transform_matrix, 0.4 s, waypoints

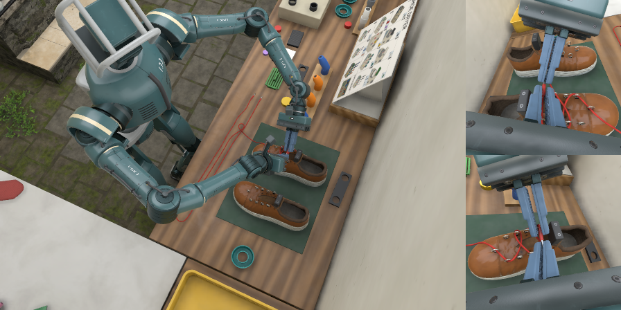R 569 57 145, 36 67 -65, 90 -7 42, 2. L 571 96 146, 19 -82 -54, -90 7 -43, 7. Base. Camera 676 -530 1392, -20 38 -90, 90 43 -2
right matrix: -0.240 0.903 0.357 0.569 0.735 -0.072 0.674 0.057 0.634 0.424 -0.646 0.145; gripper: 0.002
left matrix: -0.389 -0.902 0.189 0.571 -0.564 0.071 -0.823 0.096 0.729 -0.427 -0.536 0.146; gripper: 0.007
base: 0.000 0.000 0.000

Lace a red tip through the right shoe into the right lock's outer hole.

right matrix: -0.240 0.903 0.357 0.569 0.735 -0.072 0.674 0.057 0.635 0.424 -0.646 0.145; gripper: 0.012
left matrix: -0.391 -0.900 0.190 0.571 -0.565 0.072 -0.822 0.095 0.726 -0.429 -0.537 0.146; gripper: 0.000
